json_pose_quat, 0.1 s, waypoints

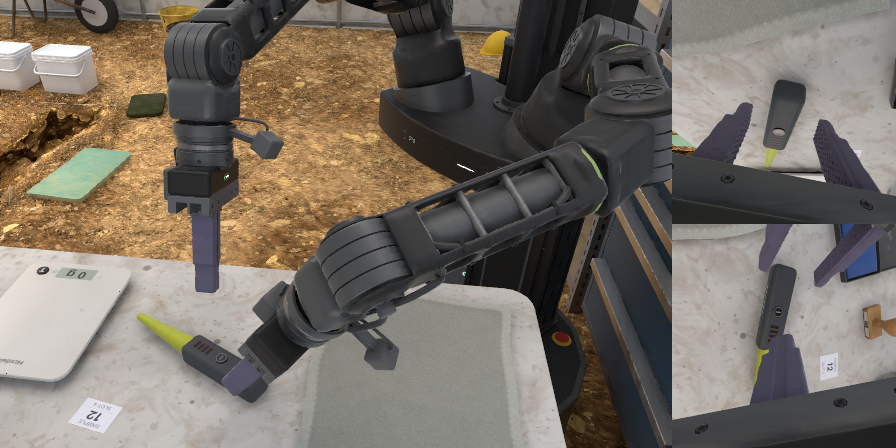R 699 106 871, 24 24 -94, 66 67 34, 0. L 691 196 802, 16 -53 -83, 96 30 0, 64. Camera 892 613 1319, -50 -65 -57, -79 61 0
{"right": {"position": [0.699, 0.106, 0.871], "rotation": [0.068, 0.376, 0.910, 0.159], "gripper": 0.000}, "left": {"position": [0.691, 0.196, 0.802], "rotation": [0.234, 0.567, 0.770, -0.174], "gripper": 0.064}}

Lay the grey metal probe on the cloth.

{"left": {"position": [0.693, 0.191, 0.781], "rotation": [0.236, 0.565, 0.771, -0.174], "gripper": 0.024}}
